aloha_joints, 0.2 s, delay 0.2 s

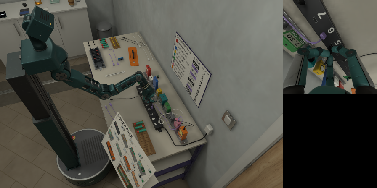R joints 4 33 83 -33 -84 -127, 615 -103 74, 15 -2 -99, -47 88 -9, 4, tips 0 -9 136, 13 7 153, -7 4 134. Torso joints 683. Base. Camera 204 -963 1298, 23 59 -77, 94 -35 1
[0.078, 0.584, 1.445, -0.578, -1.467, -2.209, 0.03, 0.000, -0.009, 0.136, 0.013, 0.007, 0.153, -0.007, 0.004, 0.134, 0.683, 0.000, 0.000, 0.000]

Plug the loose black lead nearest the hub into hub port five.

[0.075, 0.592, 1.463, -0.578, -1.491, -2.221, 0.00, 0.000, 0.003, 0.127, 0.012, 0.007, 0.153, 0.007, -0.005, 0.122, 0.684, 0.000, 0.000, 0.000]
